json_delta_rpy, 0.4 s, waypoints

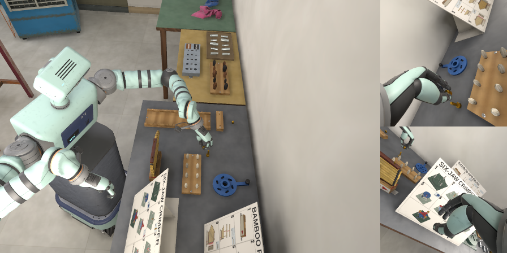R 448 -203 238, 0 0 -100, 98 19 0, 19, tips 12 24 104, 18 55 105, 3 56 105. L 645 204 116, 1 1 -100, -99 11 -1, 2, tips 11 -32 105, 20 -48 106, 3 -46 105. Base. Camera 832 -416 1063, -24 57 -78, 90 44 5

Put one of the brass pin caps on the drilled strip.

{"right": {"position": {"x": 0.1, "y": -0.1, "z": 0.1}, "thumb": {"thumb_x": 0.2, "thumb_y": 0.3, "thumb_z": 0.1}, "index": {"index_x": 0.0, "index_y": -0.2, "index_z": 0.0}, "middle": {"middle_x": 0.0, "middle_y": -0.4, "middle_z": -0.1}}, "left": {"position": {"x": -89.3, "y": -100.1, "z": 50.4}, "rotation": {"roll": -0.3, "pitch": 0.6, "yaw": -13.9}, "grip": 0.01, "thumb": {"thumb_x": 4.3, "thumb_y": -18.0, "thumb_z": -6.8}, "index": {"index_x": -2.3, "index_y": 14.5, "index_z": -5.9}, "middle": {"middle_x": 0.6, "middle_y": 4.2, "middle_z": -1.9}}, "base": {"forward": 0.0, "left": 0.1, "turn_left": 0.0}}
